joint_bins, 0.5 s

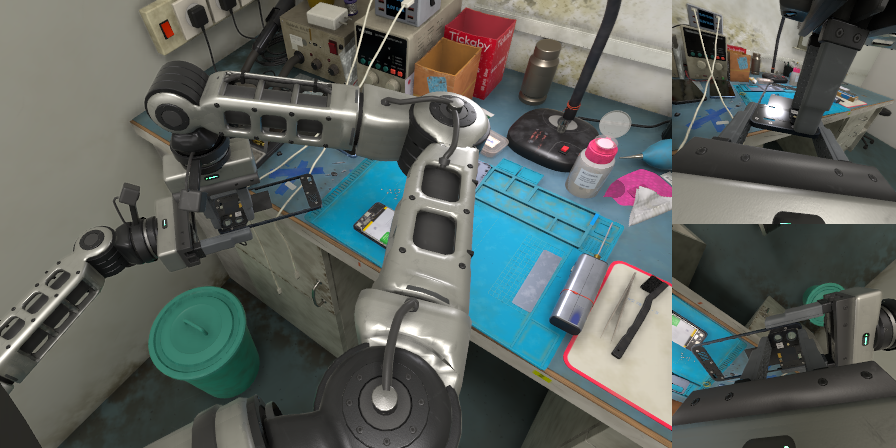R joints 87 46 -77 106 91 -100 71, 433 -184 879, 2 1 -100, 18 98 2, 39. L joints 55 5 -67 65 139 -47 91, 449 -194 856, -17 -98 -2, -99 17 -1, 73. Torso joints 284. Camera -8 -188 1353, 58 -20 -79, -44 -89 -9

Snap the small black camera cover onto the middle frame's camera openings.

135 124 131 123 135 117 129 0 128 128 129 127 128 127 127 146 128
